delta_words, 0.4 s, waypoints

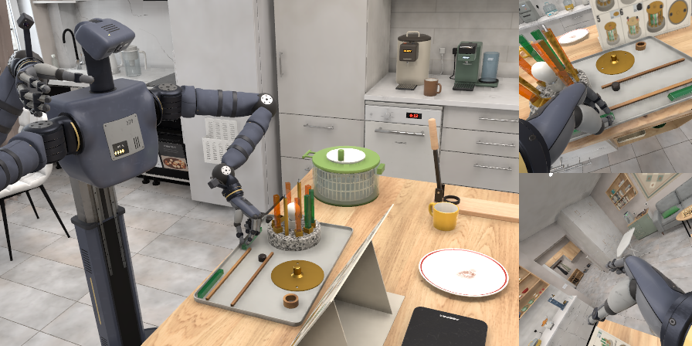R -369 218 961, 92 13 -37, -37 -5 -93, 96, tips 15 -12 123, 21 106 124, 4 106 125, -13 107 122, -28 104 102. L -93 836 1416, -15 91 -38, -92 0 38, 0, tips 16 -37 123, 17 -55 124, 6 -43 74, -10 -40 65, -21 -39 59. Camera 866, -2 40 92, 100 6 0

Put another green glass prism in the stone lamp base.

R down 1 near 1 L right 13 down 2 away 6 ccw 5 open 1t500490497i501510497m500500495r500500495l501499496
